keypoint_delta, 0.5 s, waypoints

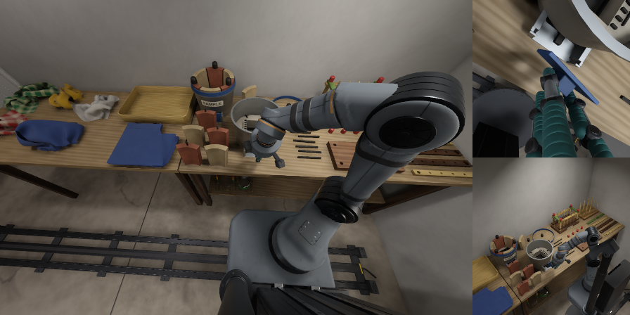R 98 575 381, 1 95 31, 25 -30 92, 28. Base. Camera 674, 0 84 54, 100 0 0

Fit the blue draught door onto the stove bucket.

R489503531513491526491507475 B500500500
